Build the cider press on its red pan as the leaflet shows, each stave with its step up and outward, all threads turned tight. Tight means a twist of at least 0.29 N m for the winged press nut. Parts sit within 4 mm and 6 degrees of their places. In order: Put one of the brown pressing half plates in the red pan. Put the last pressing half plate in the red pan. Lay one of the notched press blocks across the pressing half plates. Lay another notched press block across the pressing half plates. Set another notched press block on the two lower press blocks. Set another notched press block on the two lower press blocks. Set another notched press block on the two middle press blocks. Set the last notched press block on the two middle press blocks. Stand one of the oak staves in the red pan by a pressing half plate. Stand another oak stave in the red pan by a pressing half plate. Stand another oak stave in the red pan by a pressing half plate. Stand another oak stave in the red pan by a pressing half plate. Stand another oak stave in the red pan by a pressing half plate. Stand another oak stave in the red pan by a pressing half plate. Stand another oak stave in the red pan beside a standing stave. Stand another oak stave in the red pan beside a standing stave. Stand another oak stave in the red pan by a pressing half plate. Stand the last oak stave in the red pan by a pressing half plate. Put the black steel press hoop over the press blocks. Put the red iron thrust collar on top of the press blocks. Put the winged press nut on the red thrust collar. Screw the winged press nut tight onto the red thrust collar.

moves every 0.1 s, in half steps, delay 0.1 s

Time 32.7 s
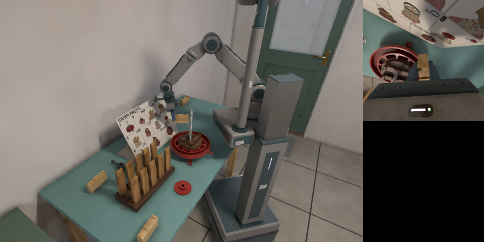C532 R490679549520598499505500600026e540559547

R481482395500548500500
R500486395500546500500
R530490411499540502500
R564498436499530502500
R580504465498518499500
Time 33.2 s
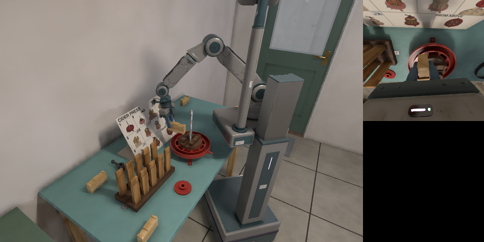C532 R486675524518598492543499590026e542558534

R576508486498508499500e533472489
R553514498500504500500
R529520501
R510524501501500498500
R501526503
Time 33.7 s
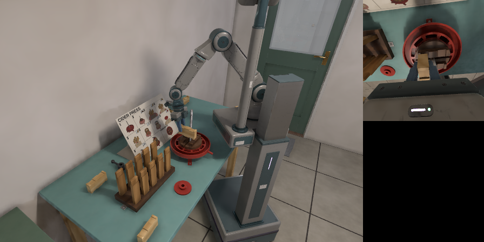C532 R503678517516598489555500584026e548552531

R501520503
R502510501
hold
hold
hold
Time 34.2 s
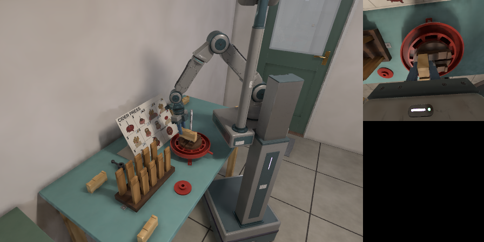C532 R504682517517598490554500584026e546554531

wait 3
R501506503
R503514505498498499500
R503518503
R501516503
R502514501
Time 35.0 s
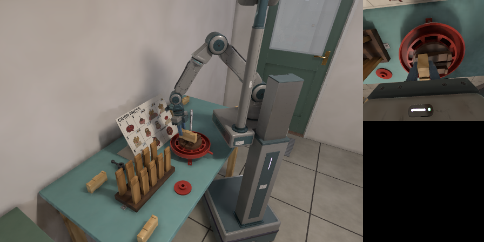C532 R504685518517598489554500584026e544556532

R500514500
hold
R500502500
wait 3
R500504500499500502511
hold
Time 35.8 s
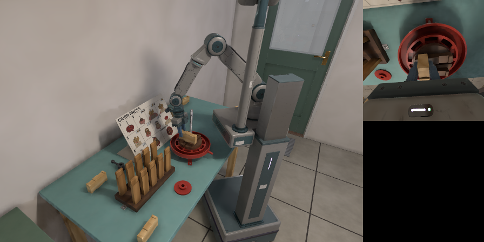C532 R504687518517598489554500584026e543557532

hold
hold
R499488502
R497470503
R494454506
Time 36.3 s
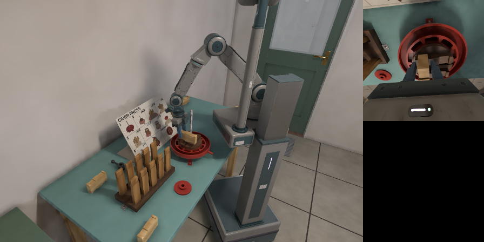C532 R504688518516598489554501584037e543557532

R490444512
R488444532
R488456565502502501500
R490470591503502503500
R491482606503502505500
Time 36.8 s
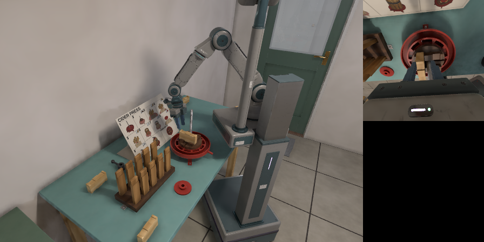C532 R501674526516598489554501584037e549550536

R496492612505502506519
R495498614508504509500
R495502614509506511500
R497508615510506514500
R497514616512506516500
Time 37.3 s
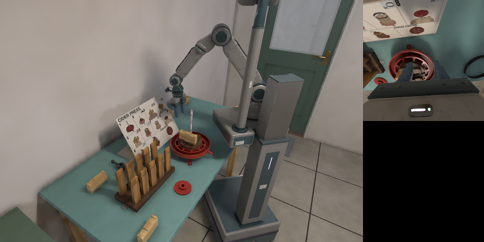C532 R499672556508599494557500582056e552548548

R497518615513506519500
R493522613515508519500e495508530
R489526614519510521500
R482532610519510521500
R476536608518510523500
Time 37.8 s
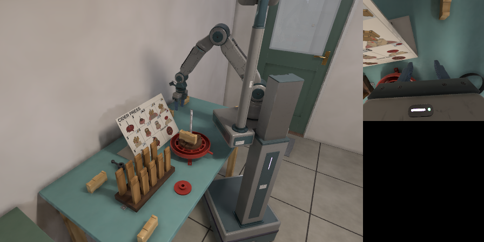C532 R498677587491599507562500578056e551550558

R468538607517508520500
R461540603515508517500
R453540596514506515500
R449538589511504512500
R455534574508504509500
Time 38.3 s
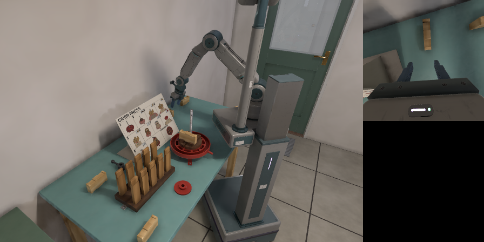C532 R489688615477595522568500573056e544562570

R467530550
R479528525
R491530510
R496526501
R499514497
